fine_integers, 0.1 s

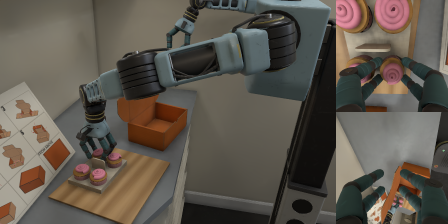R 478 -333 1165, 36 26 -90, -93 -1 -38, 28, tips 19 -22 131, 19 22 131, -19 21 131, -19 -21 131. L 550 197 909, 0 0 -100, 100 -1 0, 33, tips 19 24 130, 19 -24 131, -19 -25 131, -19 25 130. Base. Camera 71 848 1463, 30 -84 -45, -93 -35 3
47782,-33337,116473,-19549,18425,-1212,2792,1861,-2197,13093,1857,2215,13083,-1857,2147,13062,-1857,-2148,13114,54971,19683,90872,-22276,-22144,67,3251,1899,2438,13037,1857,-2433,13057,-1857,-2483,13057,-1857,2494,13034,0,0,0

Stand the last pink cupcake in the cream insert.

47769,-33334,116477,-19540,18412,-1227,2788,1861,-2162,13115,1857,2246,13091,-1857,2179,13070,-1857,-2181,13121,54968,19732,90702,-22292,-22161,26,3557,1899,2691,13038,1857,-2636,13058,-1857,-2682,13058,-1857,2695,13037,9,3,-1
